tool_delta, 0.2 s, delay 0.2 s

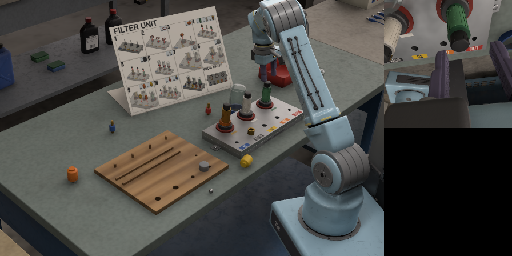R 276 926 1741, 12 99 -10, 66 -1 75, 44. Base. Camera 1918, 2 55 84, 100 -4 0

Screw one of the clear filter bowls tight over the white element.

R516468492494510442521 B500500500
